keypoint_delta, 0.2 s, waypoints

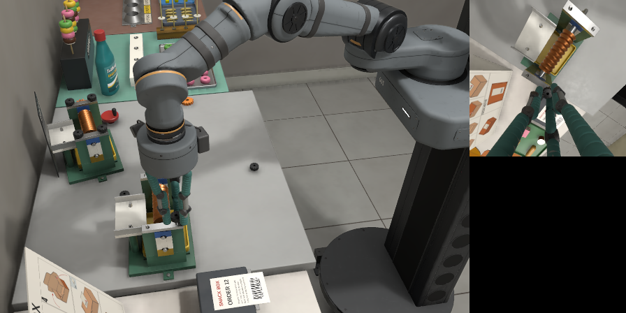R -115 669 632, 0 100 0, 5 0 100, 22. Base. Camera 821, 0 64 77, 100 0 0

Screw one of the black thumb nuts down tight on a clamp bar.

R500500501501500504499500496
